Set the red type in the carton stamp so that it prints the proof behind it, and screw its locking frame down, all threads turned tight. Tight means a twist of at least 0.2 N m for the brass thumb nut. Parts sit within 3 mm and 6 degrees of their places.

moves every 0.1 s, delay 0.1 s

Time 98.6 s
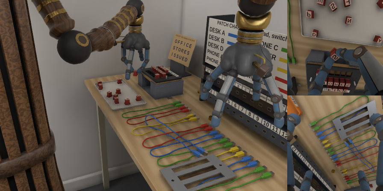C525 R565587411500600500431500573195t500390679i609500679m500609679r391500679e539471321 L492607552499600500405499531013t500516679i637500664m500484679r363500664e443558461

L539487519500548499500e515502539
L537493519500545499500e516499534
L527505514500535498500e508500524
L515515508500523498500e499503513
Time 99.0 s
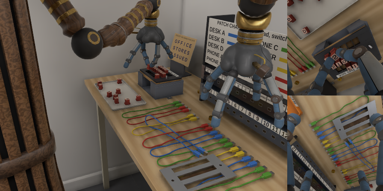C525 R565587411500600500431500573195t500390679i609500679m500609679r391500679e539470321 L510603561498600499451500587013t500516679i637500664m500484679r363500664e450559480

L505516503501512498500e495504505
L500512501
hold
L498502500
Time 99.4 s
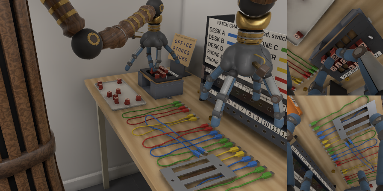C525 R565587411500600500431500573195t500390679i609500679m500609679r391500679e539470321 L512609561500600500460500592013t500516679i637500664m500484679r363500664e448560482

hold
hold
hold
L499500500498499499500
L499502500497499499500
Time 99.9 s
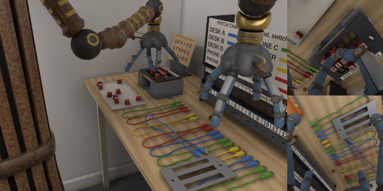C525 R565587411500600500431500573195t500390679i609500679m500609679r391500679e539470321 L512609562500600500460500592013t500516679i637500664m500484679r363500664e448560482

L499505500
L499506500
L499506500
L499506500
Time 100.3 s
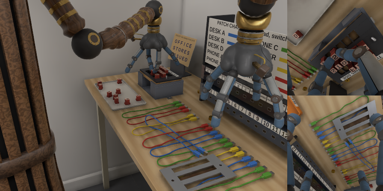C525 R565587411500600500431500573195t500390679i609500679m500609679r391500679e539470321 L512611562501600497459503591013t500516679i637500664m500484679r363500664e448560482

hold
hold
hold
Lt500499499m500502499
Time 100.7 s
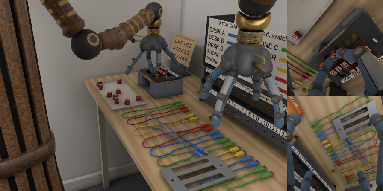C525 R565587411500600500431500573195t500390679i609500679m500609679r391500679e539470321 L512613561501600497459503591013t500516679i637500664m500484679r363500664e448561482

L498500500t500499500m500501500
Lt500501500m500499500
Lt500502500m500498500
Lt500503500m500497500
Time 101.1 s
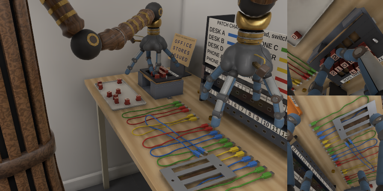C525 R565587411500600500431500573195t500390679i609500679m500609679r391500679e539470321 L512613561501600498459503591015t500517679i637500664m500483680r363500664e448561482

Lt500503500m500497500
Li504500497m500497500r496500497
Li506500495r494500495
Li507500495r493500495
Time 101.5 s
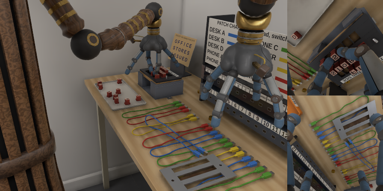C525 R565587411500600500431500573195t500390679i609500679m500609679r391500679e539470321 L512613561501600498459503591021t500520679i638500664m500480680r362500664e448561482

Li505500496m500500499r495500496
hold
L499499500i501500499
L499496500r496500496
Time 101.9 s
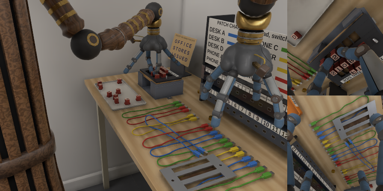C525 R565587411500600500431500573195t500390679i609500679m500609679r391500679e539470321 L512613561501600498459503591021t500521679i645500658m500480679r357500660e448561482

L499492499502500500500r495500496
L494488500502498500500
L485485503501494500500r497500497
L475488506500485500500e499500495
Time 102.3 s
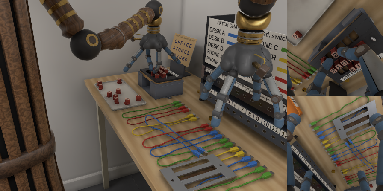C525 R565587411500600500431500573195t500390679i609500679m500609679r391500679e539470321 L511610561501600500458501591021t500521679i645500658m500480679r355500658e447561482

L469495507500475500500e499499491
L466500507499466501500e500498488
L465503507499458501500e504494486
L466504507499453501500e509490484
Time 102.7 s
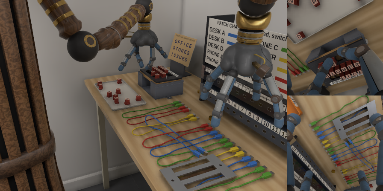C525 R565587411500600500431500573195t500390679i609500679m500609679r391500679e539470321 L499607564501600500429501571021t500521679i646500658m500480679r354500657e446561478

L466504508500451501500e513487484
L466505508500451501500e516485485
L466506507499451501500e519483488
L466506507499451501500e522481490
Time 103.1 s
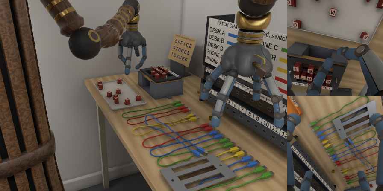C525 R565587411500600500431500573195t500390679i609500679m500609679r391500679e539470321 L483610568501600500400501496021t500521679i646500658m500480679r354500657e452554470

L465506508500451501500e523479493
L466507508500451501500
L466507507500452501500
L466507507499452501500
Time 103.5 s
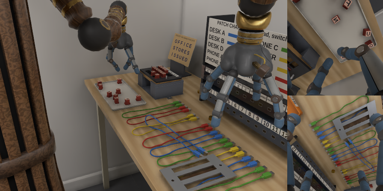C525 R565587411500600500431500573195t500390679i609500679m500609679r391500679e539470321 L470612571502600500424501435021t500521679i646500658m500480679r354500657e460548468

L467508507499451501500
L467509508500452501500
L467510508500453501500e524477517
L467511507500458501500e521481520
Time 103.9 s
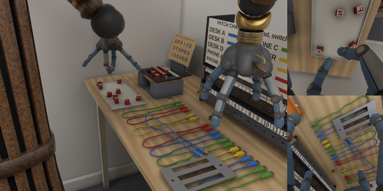C525 R565587411500600500431500573195t500390679i609500679m500609679r391500679e539470321 L456616574501600499488499401021t500521679i646500658m500480679r354500657e471538472

L469512506500466501500
L475514505500476501500
L484515503500487501500
L491514502500495501500
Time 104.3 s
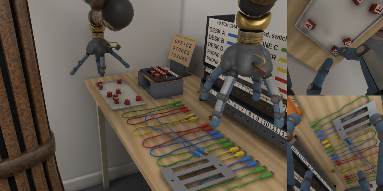C525 R565587411500600500431500573195t500390679i609500679m500609679r391500679e539470321 L443622577501600499540499408021t500521679i646500658m500480679r354500657e477533482

L496510500
L498505500501500500500
L499502500
hold
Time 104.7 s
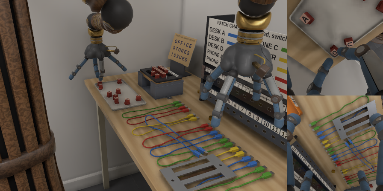C525 R565587411500600500431500573195t500390679i609500679m500609679r391500679e539470321 L441626577500600499544499410021t500521679i646500658m500480679r354500657e476534483

hold
L499506501
L498512501500501500500
L498512501
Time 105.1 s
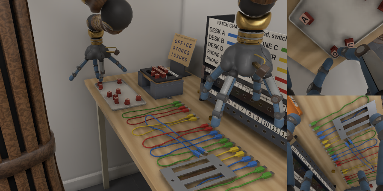C525 R565587411500600500431500573195t500390679i609500679m500609679r391500679e539470321 L441629577500600500544500410021t500521679i646500658m500480679r354500657e476535483

L498508500t500497500m500502500
L499505500t500495500m500504500
Lt500495500m500504500
Lt500495500m500505500
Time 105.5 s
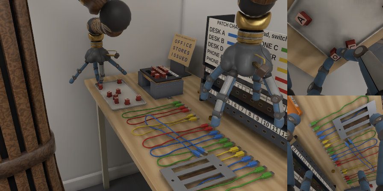C525 R565587411500600500431500573195t500390679i609500679m500609679r391500679e539471321 L441632577500600500544500410015t500517679i646500658m500482679r354500657e475536483

Lt500499500m500502500
Lt500498498i498500502m500503498r503500503
Li495500504r506500505
Lt500496498i494500505m500504498r506500505
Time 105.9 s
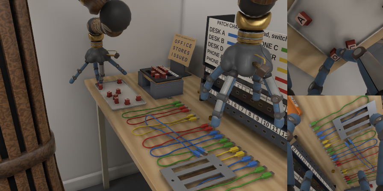C525 R565587411500600500431500573195t500390679i609500679m500609679r391500679e539471321 L441632577500600500544500410013t500516679i644500660m500483679r356500660e475536483

L499498500i495500504
L499491500i496500503r504500503
L501481499
L511467497
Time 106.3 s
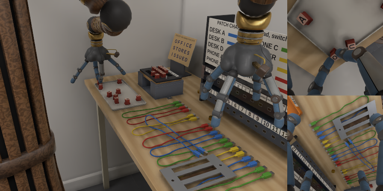C525 R565587411500600500431500573195t500390679i609500679m500609679r391500679e539471321 L441629577500600500544500410012t500515679i638500664m500483679r361500663e475536483

L524458495
L539461492
L551469490
L558476488500501500500
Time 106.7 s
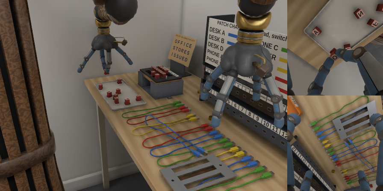C525 R565587411500600500431500573195t500390679i609500679m500609679r391500679e539471321 L458612574500600500544500410012t500515679i637500664m500483679r363500664e482523475

L559480488
L560483488
L560485488499501499500
L560488487e507478490
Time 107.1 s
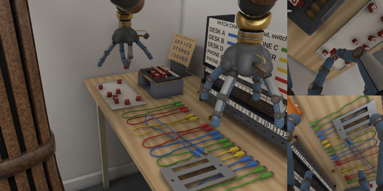C525 R565587411500600500431500573195t500390679i609500679m500609679r391500679e539470321 L484604569500600500543500410012t500515679i637500664m500483679r363500664e485513467

L561490487500501499500e506480492
L562491488e505484495
L561493487500501499500e505487499
L559497488500502499500e504491503
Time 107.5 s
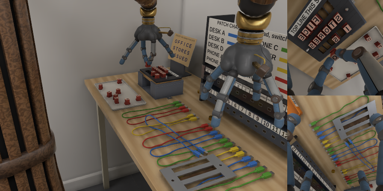C525 R565587411500600500431500573195t500390679i609500679m500609679r391500679e539470321 L509601564500600499542500409012t500515679i637500664m500483679r363500664e487507465

L556501489e504494507
L542511491e502501509
L527518494t500497499i499500501m500505497e500507509
L511518498e499509507
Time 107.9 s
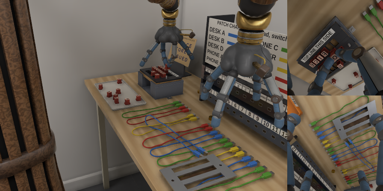C525 R565587411500600500431500573195t500390679i609500679m500609679r391500679e539470321 L531604559499600499540500409012t500515679i637500664m500483679r363500664e489504468

L501514499500500499500e499506504
L497507500e499505502
Le499503501
L498500500
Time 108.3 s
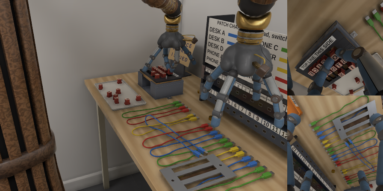C525 R565587411500600500431500573195t500390679i609500679m500609679r391500679e539470321 L532609559500600500540500409012t500515679i637500665m500483679r363500664e488507470

hold
hold
hold
L498500500499500499500
L498501500497501498500
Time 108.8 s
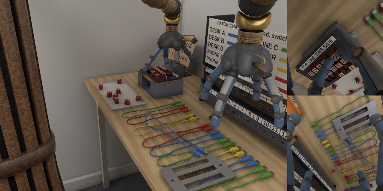C525 R565587411500600500431500573195t500390679i609500679m500609679r391500679e539470321 L533609559500600500540500409012t500515679i637500665m500483679r363500664e488507470

L498503500
L499506500
L499507500
L498506501
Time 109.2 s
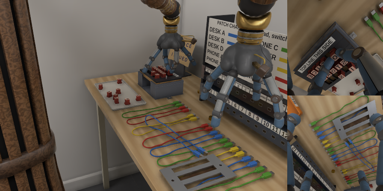C525 R565587411500600500431500573195t500390679i609500679m500609679r391500679e539470321 L533611559502600497539496408012t500515679i637500665m500483679r363500664e489508471

L498503500
hold
hold
hold
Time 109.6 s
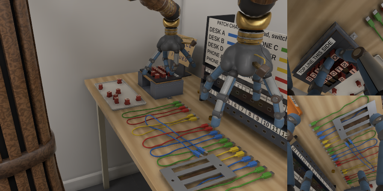C525 R565587411500600500431500573195t500390679i609500679m500609679r391500679e539470321 L533613559502600497540497408012t500515679i637500665m500483679r363500664e488509472

hold
Lt500497499m500503499
Lt500499500m500501500
Lt500501500m500499500
Lt500502500
Lt500502499m500498499
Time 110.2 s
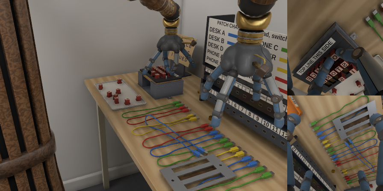C525 R565587411500600500431500573195t500390679i609500679m500609679r391500679e539470321 L533612559502600497540497408014t500516680i637500665m500482679r363500664e488509472

Lt500503500m500497500
Lt500504500i501500499m500497500r499500499
Lt500503500i505500496m500499500r495500496
Li507500494r493500495
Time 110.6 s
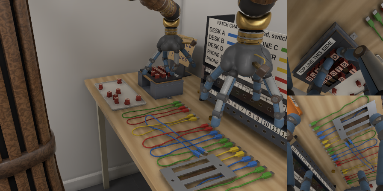C525 R565587411500600500431500573195t500390679i609500679m500609679r391500679e539470321 L533612559502600497540496408020t500520680i637500665m500480679r363500664e488509472

Li507500495r494500495
L498498500i505500496r497500497
L498490500502500501500r498500498
L494482499503502501500i501500499
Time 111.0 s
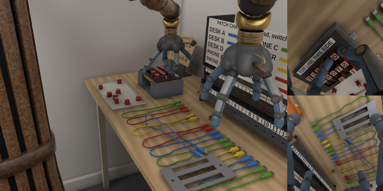C525 R565587411500600500431500573195t500390679i609500679m500609679r391500679e539470321 L532612559502600497540496408022t500521679i645500659m500480679r356500659e488509472

L473481494502509501500e495496478
L450487489501517501500e489502469
L437495486501523500500e483512467
L433503486500527500500e478521470
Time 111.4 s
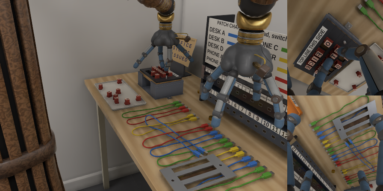C525 R565587411500600500431500573195t500390679i609500679m500609679r391500679e539470321 L522605556501600500527500404022t500521679i646500658m500480679r354500658e486508462

L432508486500529501500e475526474
L432511487500529502500
L433514486499529502500
L433517486499529501500
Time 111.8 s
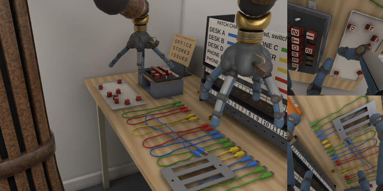C525 R565587411500600500431500573195t500390679i609500679m500609679r391500679e539470321 L493608550501600501485501401022t500521679i646500658m500480679r354500658e475519449

L435520487500528501500
L440523488500527501500
L454525491499523501500
L468526494499517501500
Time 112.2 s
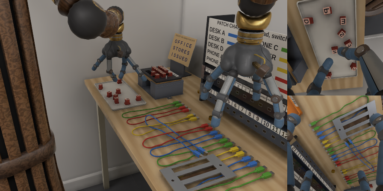C525 R565587411500600500431500573195t500390679i609500679m500609679r391500679e539470321 L466616544501600501445501417022t500521679i646500658m500480679r354500658e457535441

L483522497499509501500
L494516499
L499508499500500500500
hold
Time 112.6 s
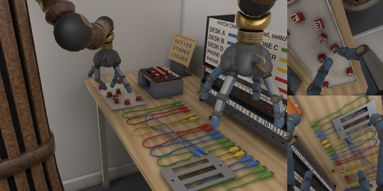C525 R565587411500600500431500573195t500390679i609500679m500609679r391500679e539471321 L458626542500600500432500427022t500521679i646500658m500480679r354500658e449541440

hold
hold
hold
hold
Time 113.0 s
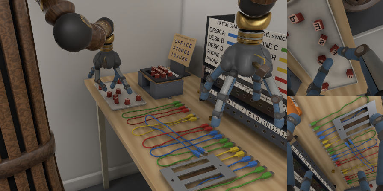C525 R565587411500600500431500573195t500390679i609500679m500609679r391500679e539471321 L458626542500600500432500427022t500521679i646500658m500480679r354500658e449541440

L500506501
L500512501
L500512500
L499508500t500496499m500502500
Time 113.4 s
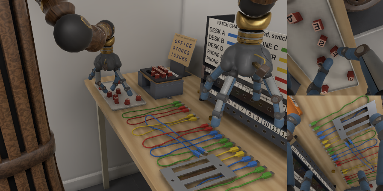C525 R565587411500600500431500573195t500390679i609500679m500609679r391500679e539471321 L458630542500600500432500427022t500521679i646500658m500480679r354500658e449542441

L499504500t500494499m500504500
L499502500m500504500
Lt500495500m500505500
Lt500499499i499500501m500503498r501500501
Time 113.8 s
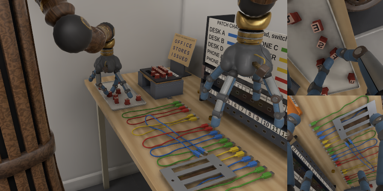C525 R565587411500600500431500573195t500390679i609500679m500609679r391500679e539471321 L458632542500600500432500427014t500516679i646500658m500482679r354500658e448543441

Li496500504r504500504
Li494500505r506500505
Lt500498499i496500504m500502499
L498498500
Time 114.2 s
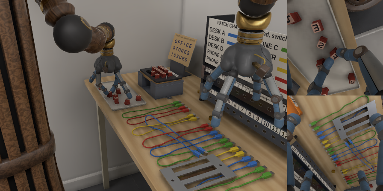C525 R565587411500600500431500573195t500390679i609500679m500609679r391500679e539471321 L458632542500600500432500427015t500517679i641500662m500482678r359500662e448543441

L498493500i497500502r503500502
L500486500500499500500i499500501
L503475501500497500500i498500501
L507466502500492500500
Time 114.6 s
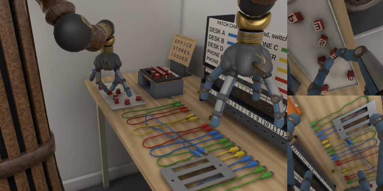C525 R565587411500600500431500573195t500390679i609500679m500609679r391500679e539471321 L458627543500600500433500426015t500517679i640500663m500482679r362500664e449542440

L516466505499483500500
L526470508499473500500i499500501r501500501
L533475511500463500500
L536479512500456500500
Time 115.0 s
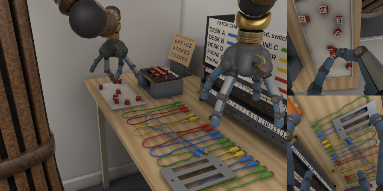C525 R565587411500600500431500573195t500390679i609500679m500609679r391500679e539471321 L467613545500600500459500409015t500517679i638500664m500482679r363500665e460532442

L537483512500455500500
L536485511500455500500
L535486511501456500500
L535487511501458500500
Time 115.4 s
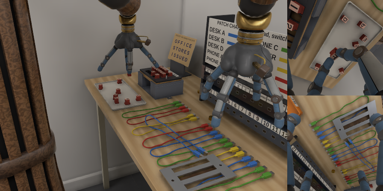C525 R565587411500600500431500573195t500390679i609500679m500609679r391500679e539470321 L486606551500600499535500406015t500517679i637500665m500482679r363500665e481509451

L536489510500459500500
L535491510500459500500
L534492511501460500500e515473517
L534493511501460499500
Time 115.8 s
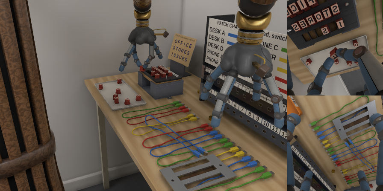C525 R565587411500600500431500573195t500390679i609500679m500609679r391500679e539470321 L502602556499600499583500444015t500517679i637500665m500482679r363500665e489495460

L533494510501461499500
L533496509500462500500e511481521
L533497510500461499500e511480523
L535499511501463499500e508487521
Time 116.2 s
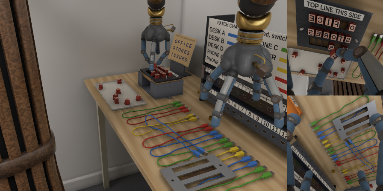C525 R565587411500600500431500573195t500390679i609500679m500609679r391500679e539470321 L516600560500600499600500493015t500517679i637500665m500482679r363500665e493489466

L536503511501466500500
L529509509500474499500
L515517505500485499500
L505518501500493499500
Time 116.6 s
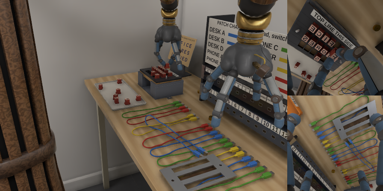C525 R565587411500600500431500573195t500390679i609500679m500609679r391500679e539470321 L530603564499600500593501537015t500517679i637500665m500482679r363500665e496487476

L500513499
L498506500
hold
hold
